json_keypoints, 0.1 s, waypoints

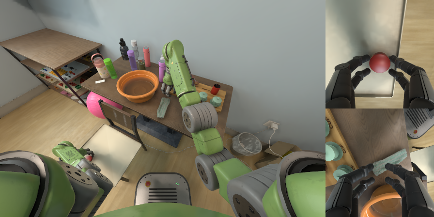R 595 -45 900, 0 0 -100, -71 70 0, 25, tips 19 -21 147, 18 20 146, -18 20 147, -18 -20 146. L 296 583 479, 0 0 -100, -88 47 0, 45, tips 18 30 147, 18 -30 147, -18 -30 147, -18 30 147. Base. Head 0 53. Camera 107 2 1385, 60 0 -80, 0 -100 0
{"right": {"points": [594.2, -44.8, 1019.6, 610.5, -60.6, 899.6, 578.6, -29.3, 899.5], "thumb": [18.6, -20.7, 146.5], "index": [18.4, 20.0, 146.4], "middle": [-18.4, 20.3, 146.7], "ring": [-18.4, -20.5, 146.4]}, "left": {"points": [295.8, 583.1, 599.3, 267.8, 598.8, 479.2, 324.6, 568.2, 479.3], "thumb": [18.3, 30.3, 146.8], "index": [18.4, -30.3, 146.8], "middle": [-18.4, -30.5, 146.6], "ring": [-18.4, 30.3, 146.7]}, "base": [0.0, 0.0, 0.000], "head": [0.000, 0.929]}

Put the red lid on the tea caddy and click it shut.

{"right": {"points": [594.2, -44.5, 1019.7, 610.3, -60.1, 899.8, 578.7, -29.0, 899.7], "thumb": [18.7, -20.8, 146.5], "index": [18.4, 20.1, 146.4], "middle": [-18.4, 19.9, 146.9], "ring": [-18.4, -20.0, 146.5]}, "left": {"points": [296.2, 583.6, 589.0, 267.3, 598.2, 469.0, 324.3, 568.1, 469.0], "thumb": [18.2, 30.2, 146.7], "index": [18.4, -30.4, 146.8], "middle": [-18.4, -31.0, 146.5], "ring": [-18.4, 30.1, 146.6]}, "head": [-0.008, 0.930]}
